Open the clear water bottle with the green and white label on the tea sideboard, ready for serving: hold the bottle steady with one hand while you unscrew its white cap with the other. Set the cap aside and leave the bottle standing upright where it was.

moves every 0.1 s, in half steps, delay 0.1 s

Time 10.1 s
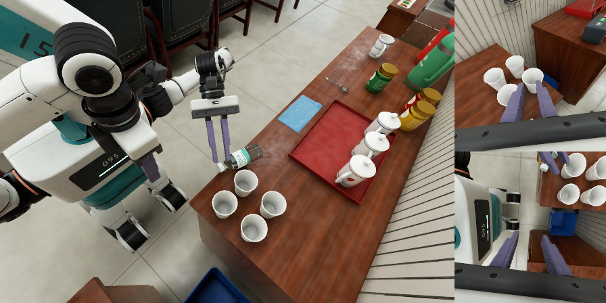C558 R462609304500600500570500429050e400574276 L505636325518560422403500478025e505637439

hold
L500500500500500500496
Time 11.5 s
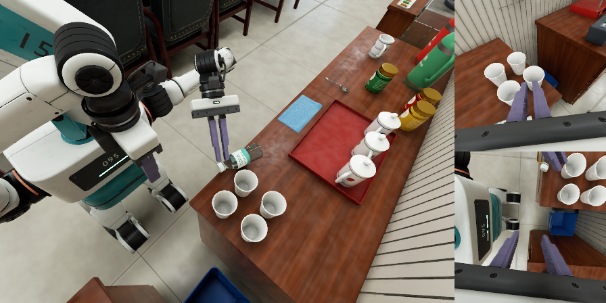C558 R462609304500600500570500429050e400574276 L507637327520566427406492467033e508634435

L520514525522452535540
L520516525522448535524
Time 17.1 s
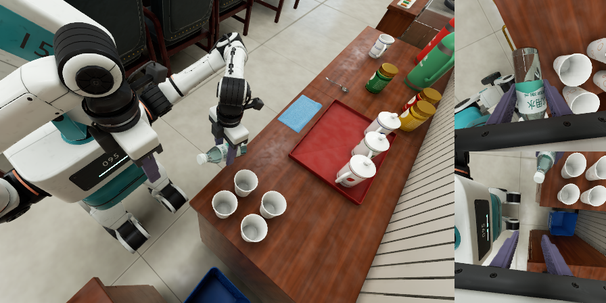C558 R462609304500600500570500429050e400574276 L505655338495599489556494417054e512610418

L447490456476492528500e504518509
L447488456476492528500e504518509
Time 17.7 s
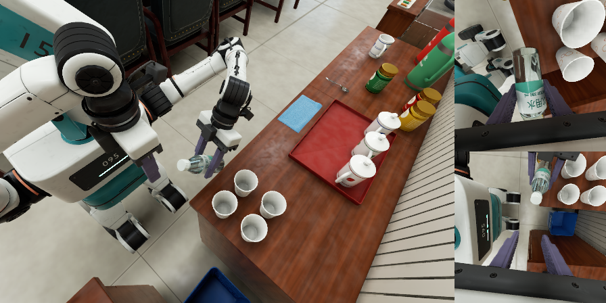C558 R462609304500600500570500429050e400574276 L487651323466586462565492424054e513616421

L450484457476494528500e502522512
L450484457476494528500e502524512
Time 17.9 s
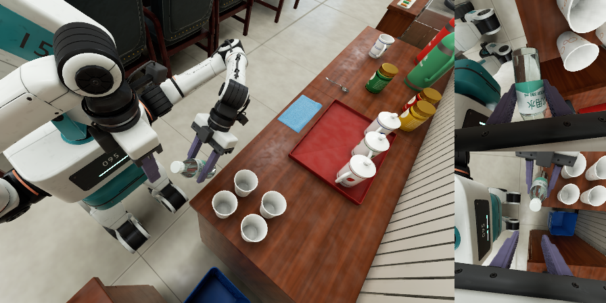C558 R462609304500600500570500429050e400574276 L481650319458578453568493427054e513619422

L450484459476492528500e502524510
L450484459476492528500e504526509
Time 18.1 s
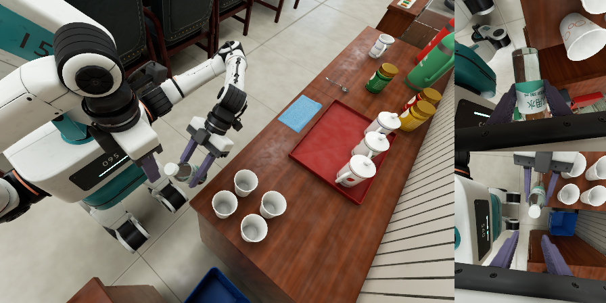C558 R462609304500600500570500429050e400574276 L476648314452568445571494429054e513621423

L452484458475494529500e504524505
L452484458476494528500e504516505
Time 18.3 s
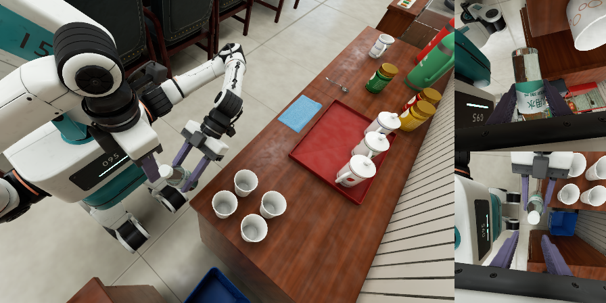C558 R462609304500600500570500429050e400574276 L470646309446557438573495432054e514624424

L455484461478494527500
L459486466481494522500
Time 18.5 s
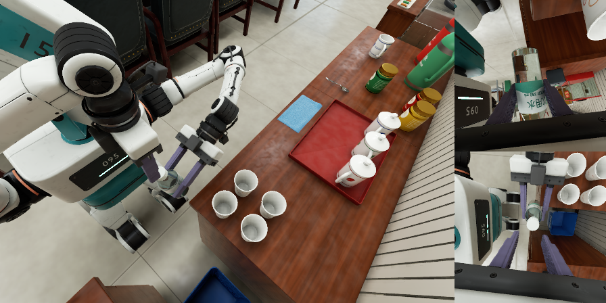C558 R462609304500600500570500429050e400574276 L465645304442546432575497434054e514625423

L470490477485496516500
L479492484490498512500e509518495
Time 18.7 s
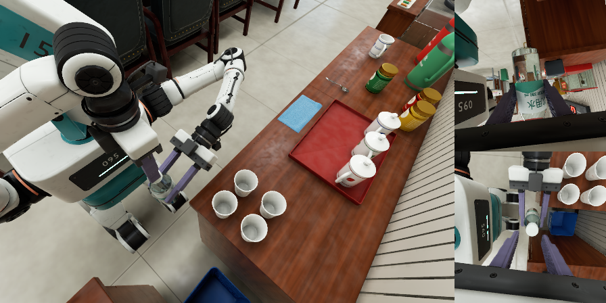C558 R462609304500600500570500429050e400574276 L461643301441536428577499436054e515627423

L490494491494498507500e506514498
hold
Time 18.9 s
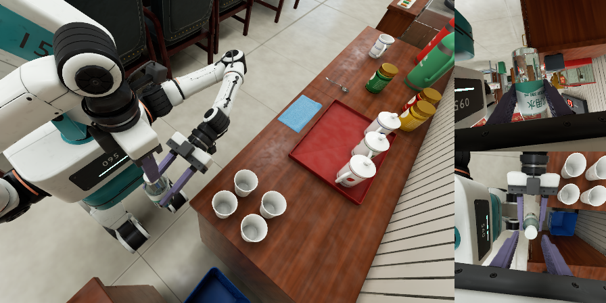C558 R462609304500600500570500429050e400574276 L459643299440531427577500437054e516628422

hold
hold
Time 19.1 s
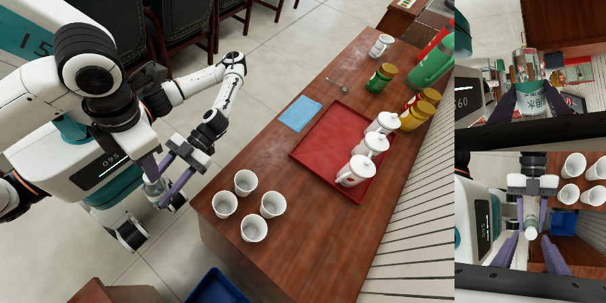C558 R462609304500600500570500429050e400574276 L459642299440531426578500437054e516628422

R499514498
R499528496
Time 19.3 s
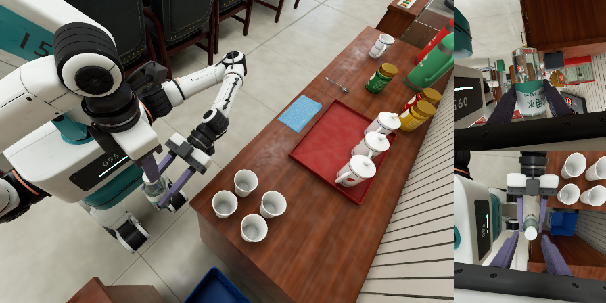C558 R462610304500600500570500429050e400574276 L459643299440531426577500437054e516628422

R499534496
R499534498500500500493
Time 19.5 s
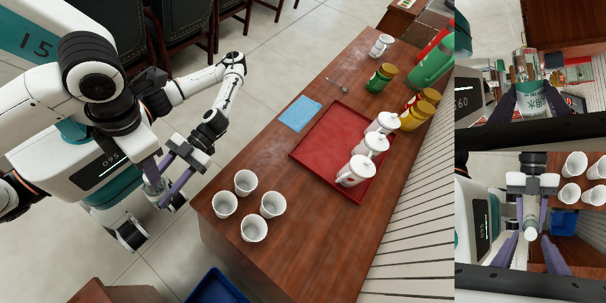C558 R462613303500600500570500429050e399574273 L459643299440531426577500437054e516628422

R502530499
R500524500
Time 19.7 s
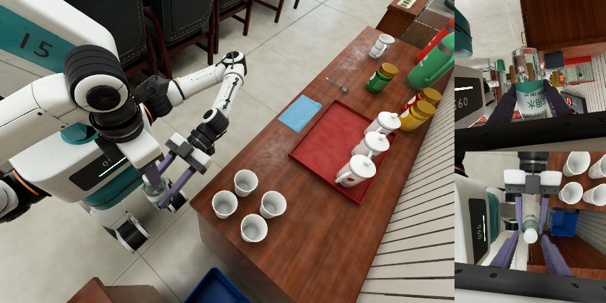C558 R462617303500600500570500429050e398575272 L459643299440531426577500437054e516628422

R500512500500500500493
hold
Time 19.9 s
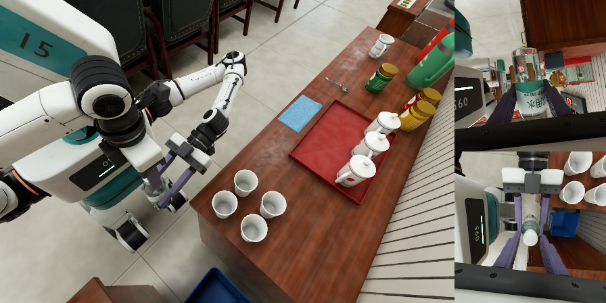C558 R462619303500600500570500429037e398575271 L459643299440531426577500437054e516628422

R500500500500500500493
hold
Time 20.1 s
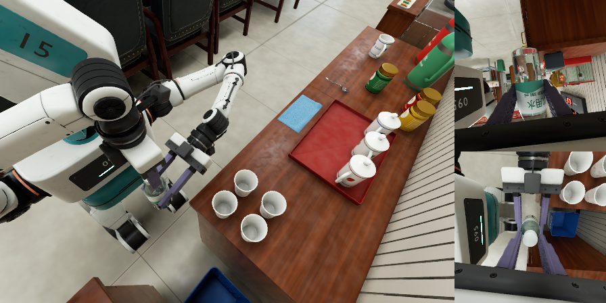C558 R462619303500600500570500428031e398575271 L459643299440531426577500437054e516628422

R498500501500500500493
hold
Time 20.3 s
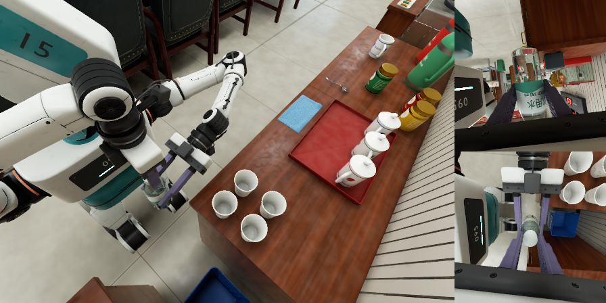C558 R462620303500600500570500428031e398575271 L459643299440531426577500437054e516628422

R500500500500500500493
R500500500500496500500
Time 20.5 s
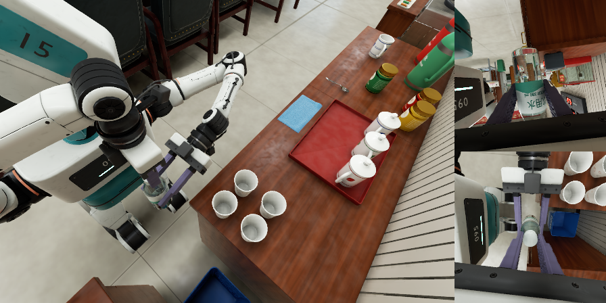C558 R462620303500600500570500428031e398575271 L459643299440531426577500437054e516628422

R500500500500474500500
R500500500500448500500
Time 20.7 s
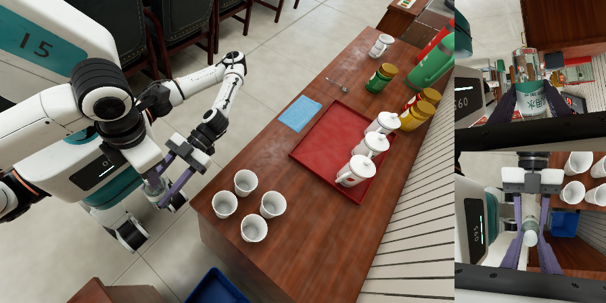C558 R462619303500600500572500430031e399575271 L459643299441531426578500437054e516628422

R498500501500420500500
R500500500500400500500
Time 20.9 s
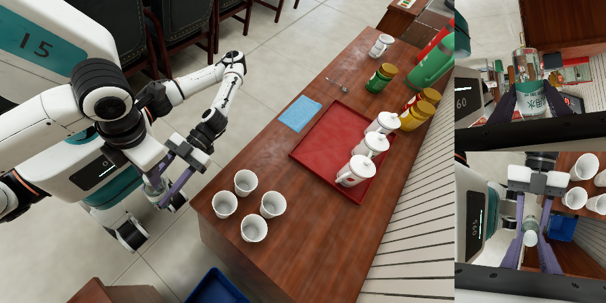C558 R462619303500600500590500457031e400577269 L459643299441531425579500438054e516628423

R500500500500392500500
R500500500500392500500e519518482
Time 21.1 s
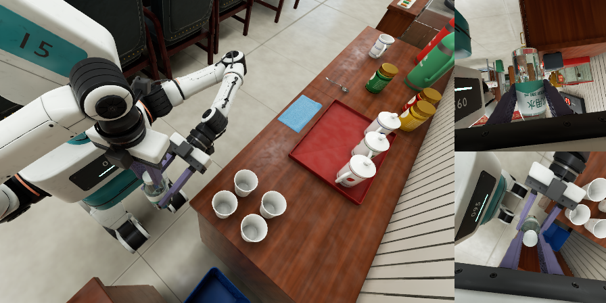C558 R462619303500600500600500497031e403580266 L459643299440531426577500437054e516628422

R500502500500394500500e507508491
R500502500500394500500e501504497
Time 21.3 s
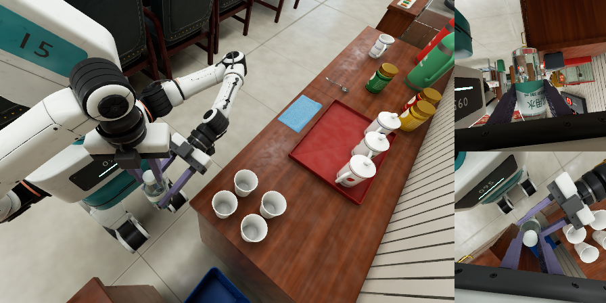C558 R462619303500600500596500528031e404581265 L459643299440531426577500437054e516628422

R500500500500394500500e501504497
R500500500502394499500e501502497
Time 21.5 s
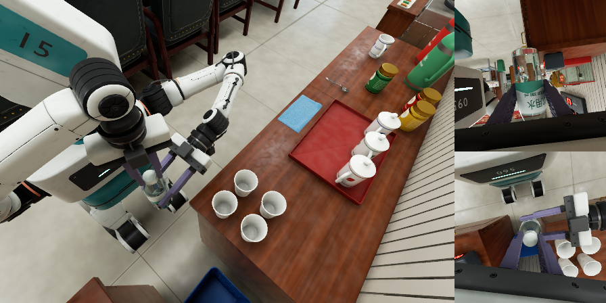C558 R462619303500600500577500563031e405581265 L459643299440531426578500437054e516628422

R500500500502394499500e496498500
R500502500500394500500e496498501
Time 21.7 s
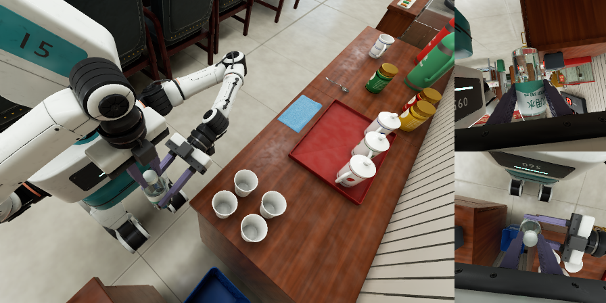C558 R462619303500600500536500593031e404581265 L459643299440531426577500437054e516628422

R500502500500394500500e499500498
R500502500500394500500e501502497
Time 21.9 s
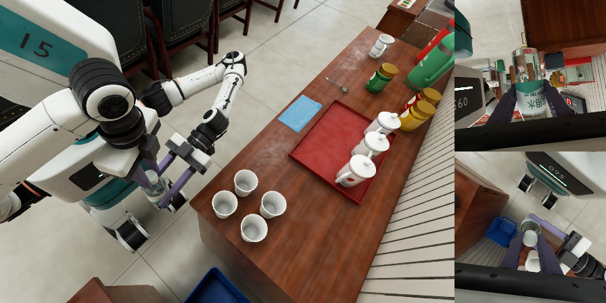C558 R462619303500600500507500600031e404581265 L459643299440531426577500437054e516628422

R500502500502394499500e501502497
R500502500502394499500e501502497
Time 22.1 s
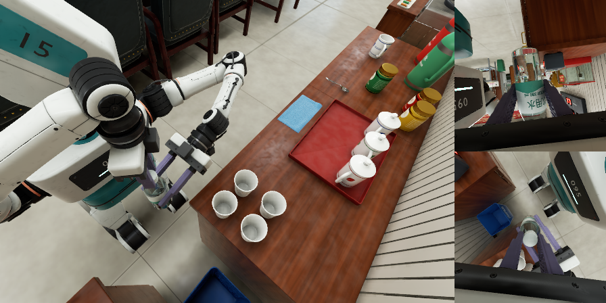C558 R462619303500600500467500594031e404581265 L459643299440531426577500437054e516628422

R500502500500394500500e501502497
R500502500500394500500e500500500
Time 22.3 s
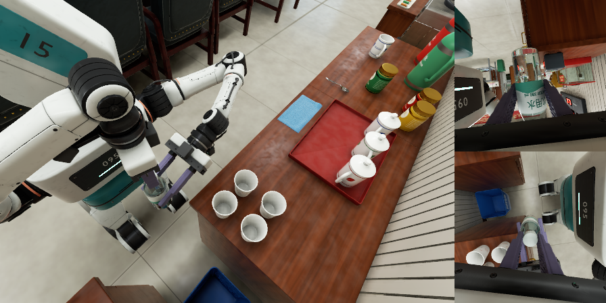C558 R462619303500600500432500573031e404581265 L459643299440531426577500437054e516628422

R498502501500394500500e498498501
R500502500500394500500e503504497
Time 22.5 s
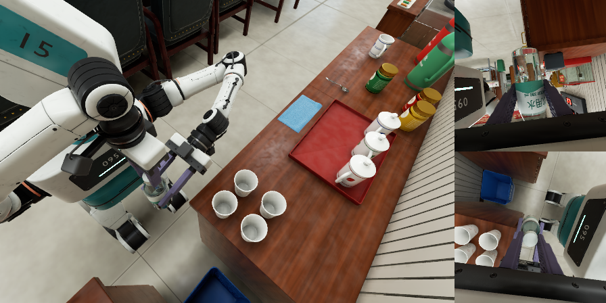C558 R462619303500600500409500540031e404581265 L459643299440531426577500437054e516628422

R500504500500394500500e504504499
R500504500500394500500e500500500
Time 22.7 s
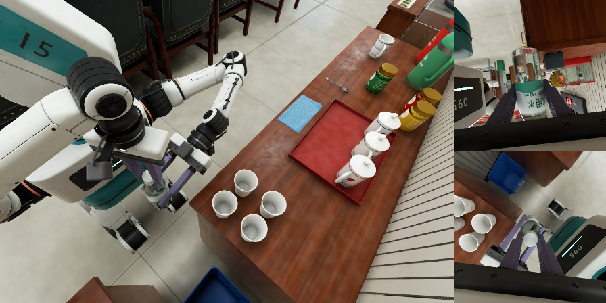C558 R462619303501600500400501501031e404581265 L459643299440531426577500437054e516629422

R500502500500394500500e502500499
R500504500500394500500e502500499
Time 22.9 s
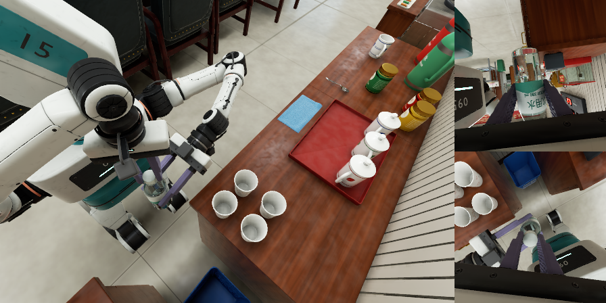C558 R462619303501600501412501452031e404581265 L459643299440531426577500437054e516628422

R500504500500394500500e501498502
R498504501498394501500e504502499
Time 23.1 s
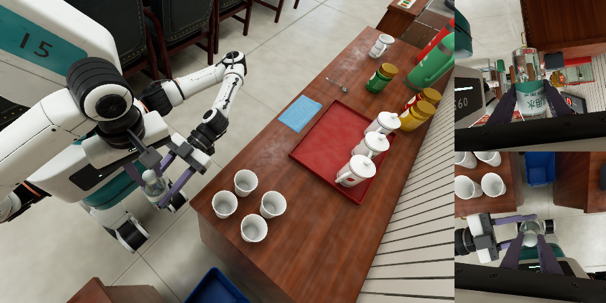C558 R462619303500600501431501428031e404581265 L459643299440531426577500437054e516628422

R499504503500394500500e506504498
R500504500500396500500
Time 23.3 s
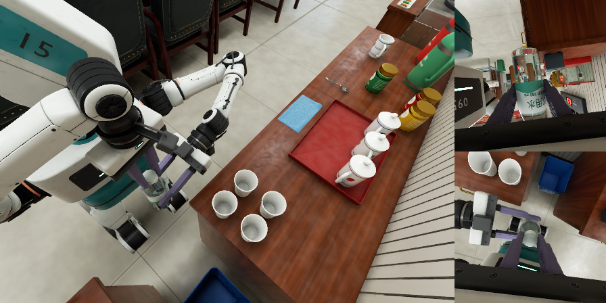C558 R462619303500600500465500406031e405581264 L459643299440531426577500437054e516628422

R500504500500408500500e517518489
R500504500500426500500
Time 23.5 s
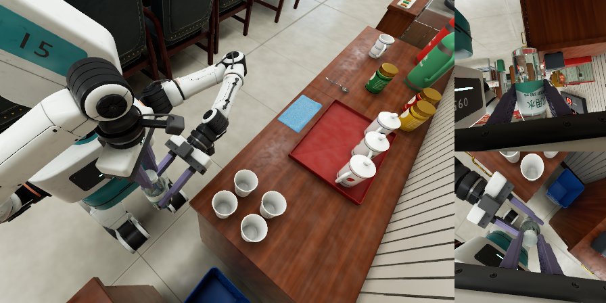C558 R462619303500600501503501400031e407583263 L459643299440531426577500437054e516628422

R498498501498458501500
R500492500500486500500
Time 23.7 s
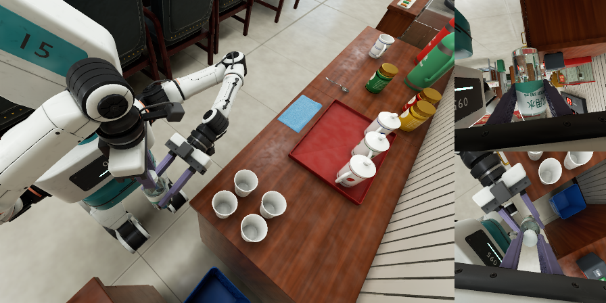C558 R462619303500600501527500404031e408584263 L459643299440531426577500437054e516628422

R500484500500498500500
R500480500
